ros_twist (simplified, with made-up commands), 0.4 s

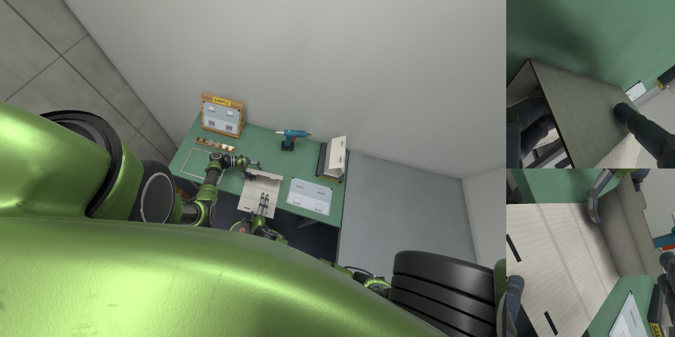R 262 50 73, 85 23 -47, 52 -26 81, 126, tips 0 -76 145, 12 74 147, -12 74 146. L 438 115 38, -4 -78 -63, 67 -49 56, 44, tips 0 32 146, 12 -29 147, -12 -30 146. Base. Camera 86 18 928, 39 13 -91, 32 -95 0

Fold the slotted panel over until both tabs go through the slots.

right_twist: {linear: {x: 0.004, y: 0.001, z: 0.000}, angular: {x: 0.00, y: 0.00, z: 0.00}}
right_gripper: {position: 0.126}
right_thumb: {thumb_x: 0.000, thumb_y: 0.000, thumb_z: 0.000}
right_index: {index_x: 0.000, index_y: 0.000, index_z: 0.000}
right_middle: {middle_x: 0.000, middle_y: 0.000, middle_z: 0.000}
left_twist: {linear: {x: 0.000, y: 0.000, z: 0.000}, angular: {x: 0.00, y: 0.00, z: 0.00}}
left_gripper: {position: 0.055}
left_thumb: {thumb_x: 0.000, thumb_y: -0.002, thumb_z: -0.003}
left_index: {index_x: 0.000, index_y: -0.006, index_z: -0.002}
left_middle: {middle_x: 0.000, middle_y: 0.000, middle_z: 0.000}
cmd_vel: {linear: {x: 0.000, y: 0.000}, angular: {z: 0.000}}
